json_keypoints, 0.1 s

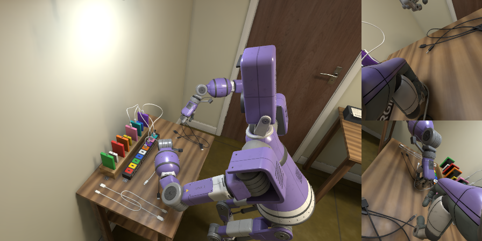R 464 -267 119, 2 3 -100, 34 94 3, 13, tips 17 27 106, 17 67 108, 6 44 74, -10 40 66. L 511 -72 13, 2 -3 -100, -43 90 -3, 0, tips 21 -44 80, 17 -48 124, 6 -44 75, -10 -40 66. Base. Camera 179 727 1049, 24 -71 -66, -92 -38 8
{"right": {"points": [462.5, -270.4, 239.4, 458.8, -282.5, 118.9, 470.0, -251.4, 120.0], "thumb": [17.2, 27.3, 106.5], "index": [17.2, 67.1, 108.1], "middle": [6.3, 43.7, 74.0], "ring": [-9.8, 40.4, 66.0]}, "left": {"points": [508.9, -69.2, 133.4, 506.9, -63.3, 13.1, 515.4, -81.4, 13.8], "thumb": [20.7, -44.1, 80.2], "index": [17.2, -47.5, 124.4], "middle": [5.8, -43.6, 74.6], "ring": [-9.9, -40.0, 66.1]}, "base": [0.0, 0.0, 0.000]}

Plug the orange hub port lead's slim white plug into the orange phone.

{"right": {"points": [462.5, -270.4, 239.4, 458.8, -282.3, 118.9, 470.0, -251.5, 120.0], "thumb": [16.8, 27.7, 106.5], "index": [17.1, 66.9, 108.0], "middle": [6.3, 43.9, 73.4], "ring": [-9.8, 40.4, 66.1]}, "left": {"points": [484.4, -88.9, 132.4, 482.3, -83.1, 12.1, 490.8, -101.1, 12.7], "thumb": [20.6, -44.0, 80.1], "index": [16.9, -48.8, 124.7], "middle": [5.8, -43.6, 74.5], "ring": [-9.9, -40.0, 66.0]}, "base": [0.0, -0.2, 0.000]}
